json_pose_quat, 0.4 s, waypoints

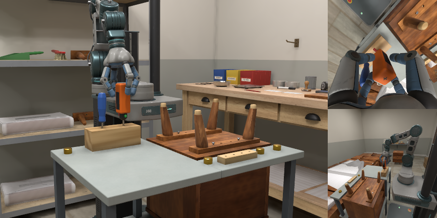R 326 -218 195, 21 1 -98, 98 1 21, 60, tips 0 -40 157, 39 0 157, 0 39 158, -39 0 158. Base. Camera 1450 -780 321, -82 55 -15, 55 83 0
{"arm": {"position": [0.326, -0.218, 0.195], "rotation": [0.072, 0.701, 0.705, 0.079], "gripper": 0.060, "thumb": [0.000, -0.040, 0.157], "index": [0.039, 0.000, 0.157], "middle": [0.000, 0.039, 0.158], "ring": [-0.039, 0.000, 0.158]}, "base": [0.000, 0.000, 0.000]}

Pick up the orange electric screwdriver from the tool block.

{"arm": {"position": [0.326, -0.218, 0.194], "gripper": 0.049, "thumb": [0.000, -0.034, 0.157], "index": [0.034, 0.000, 0.157], "middle": [0.000, 0.034, 0.158], "ring": [-0.033, 0.000, 0.158]}}
